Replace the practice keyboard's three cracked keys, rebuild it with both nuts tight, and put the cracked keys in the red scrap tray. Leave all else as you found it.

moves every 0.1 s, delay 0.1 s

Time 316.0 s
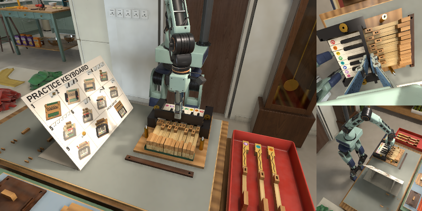C533 R522617418500600500468500405009e511482476

R501504500
R500505500
R500505500
R500504500
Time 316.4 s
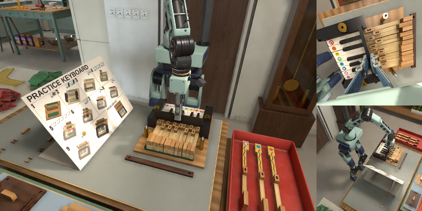C533 R522619418500600500468500405009e511483474

R500503500
R500500500
hold
hold
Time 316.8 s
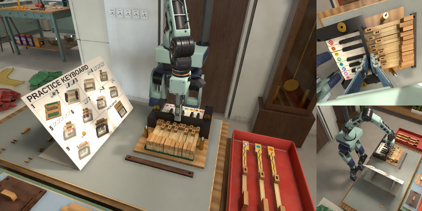C533 R522619418500600500468500405009e511483474

hold
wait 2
R501500500500500500519
hold
R500500500
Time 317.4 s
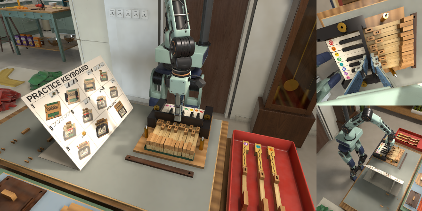C533 R522619418500600500469500405016e511483474

hold
hold
hold
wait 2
R500488500
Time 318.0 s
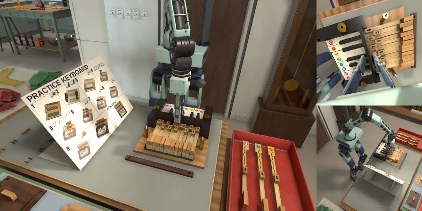C533 R522619418500600500468500405028e511483474

R499477497
R495477485
R490485470
R487494458
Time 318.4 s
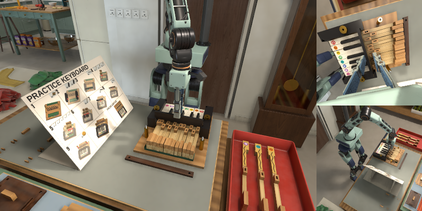C533 R521611414500600500468500405028e511481477

R485499452500500500510
R484500450
R484501449
R484503449
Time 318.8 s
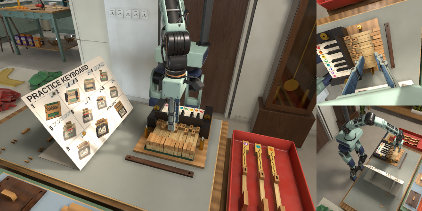C533 R513610390500600501469501405038e507495465

R485507450
R487518456
R488529464
R493532479
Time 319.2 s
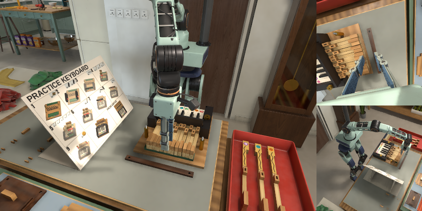C533 R508615373500600501469502405038e508511455

R497528492
R500516498
hold
R500500500
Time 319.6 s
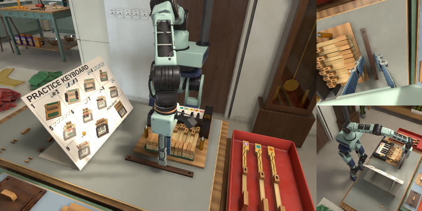C533 R507625369500600501469501405038e509524451

hold
R500502500500500500492
R500509499
R500516500500501500500
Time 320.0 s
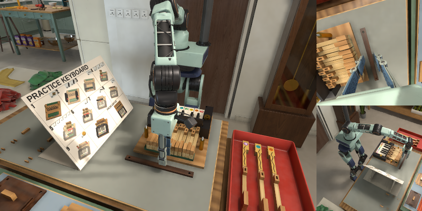C533 R507626369500600500469500405030e509525450

R499519500
R500518500
R500515500
R500514500
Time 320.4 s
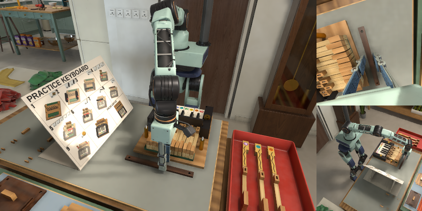C533 R507634369500600500468500405030e509529449

R499508500
R500503500
hold
R500500500499500500479
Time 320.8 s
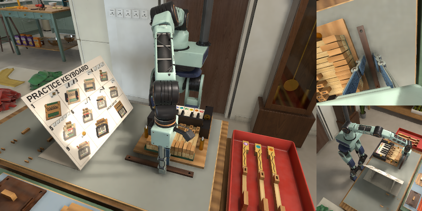C533 R507636369500600500468500405030e509531449

hold
R500500500500500500500
R500500500
hold
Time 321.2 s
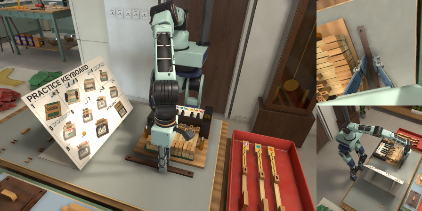C533 R507636369500600500468500405019e509530449

hold
hold
hold
R500488500
R500474500
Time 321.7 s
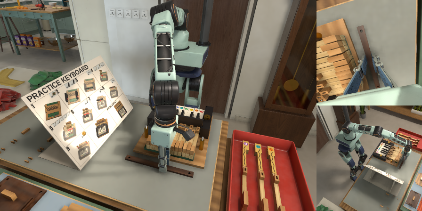C533 R507636369500600500468500405019e509530449

R500464500
R502462504
R507462513
R513466524
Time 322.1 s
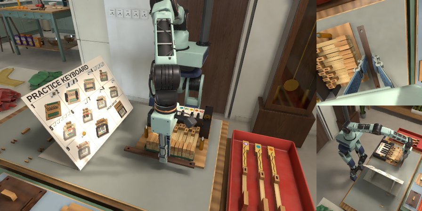C533 R507623370500600499468499405019e508520452

R519478533
R522490540
R522498542
R522501540501500499500
